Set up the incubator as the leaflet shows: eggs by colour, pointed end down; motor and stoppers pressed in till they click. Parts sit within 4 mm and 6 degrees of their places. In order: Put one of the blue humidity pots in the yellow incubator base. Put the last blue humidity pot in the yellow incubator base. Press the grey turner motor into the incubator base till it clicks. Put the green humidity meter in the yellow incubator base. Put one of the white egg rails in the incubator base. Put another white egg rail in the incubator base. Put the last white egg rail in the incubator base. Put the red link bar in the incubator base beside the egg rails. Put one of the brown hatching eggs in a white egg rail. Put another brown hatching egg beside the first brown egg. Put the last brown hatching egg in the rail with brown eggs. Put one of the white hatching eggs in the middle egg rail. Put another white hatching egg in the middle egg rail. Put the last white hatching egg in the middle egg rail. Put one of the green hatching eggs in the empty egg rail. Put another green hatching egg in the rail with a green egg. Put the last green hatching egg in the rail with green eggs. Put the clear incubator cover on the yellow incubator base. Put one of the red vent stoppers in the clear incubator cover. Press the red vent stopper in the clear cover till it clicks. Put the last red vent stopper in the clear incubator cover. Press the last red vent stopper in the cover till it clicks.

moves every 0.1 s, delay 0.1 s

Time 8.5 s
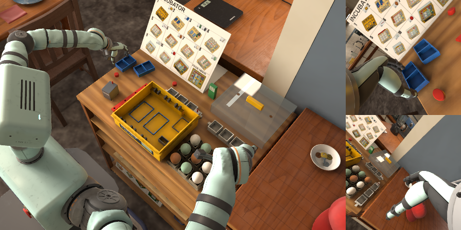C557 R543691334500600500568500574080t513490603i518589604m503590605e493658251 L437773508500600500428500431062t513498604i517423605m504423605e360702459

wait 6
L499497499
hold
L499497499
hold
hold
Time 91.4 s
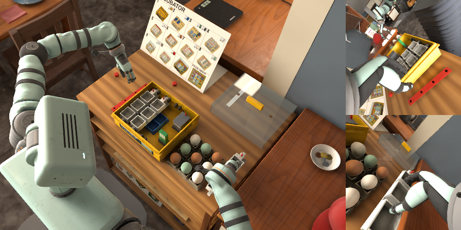C557 R547760357496600503567500574070t513498605i518581605m503581605e549726265 L451753460500600500431499572026t513480604i518441605m503441605e380694437

R474468524503500504500
R466482531502500503500
R462493535502500503500
R461497536503500503500
R461498535503500504500
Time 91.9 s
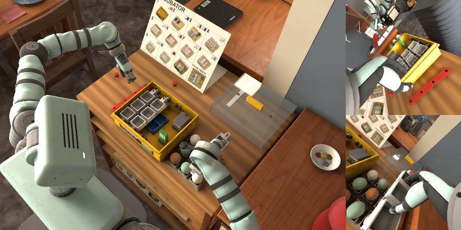C557 R531749373490599508567501574070t513499605i518581605m503581605e552723284 L451753461499600500431499572026t513480604i518441605m503441605e380694437

R461498534503500504500
R462498534503500503500
R462498534504500503500e480509543
R462498534504500504500e477509541
R462498534503500504500e475505539
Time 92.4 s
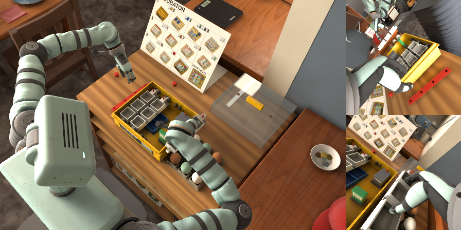C557 R509749393484598513568502574070t513499605i518581605m503581605e545727310 L451753461500600500431499572026t513480604i518441605m503441605e380694437

R462498534503500503500
R463501533504501503500
R466505530504501503500
R474512523503500503500
R482519516
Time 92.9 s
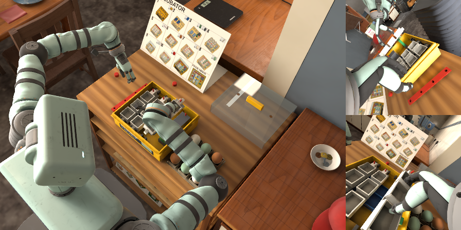C557 R489751412478596517568502573070t513499605i518581605m503581605e530728330 L451753461500600500431500572026t513480604i518441605m503441605e380694437

R491519507
R498514501
R501507498
R501501498
hold
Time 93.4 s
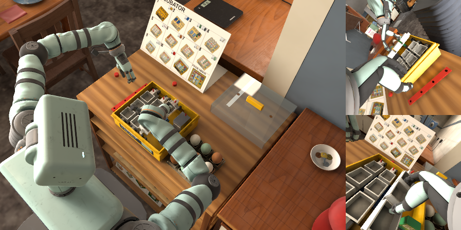C557 R486759416477596518568502573070t513499605i518581605m503581605e525732332 L451753461500600500431500572026t513480604i518441605m503441605e380694437

hold
hold
R501503499499500499500
R502507499
R501509498499500499500
R500509498
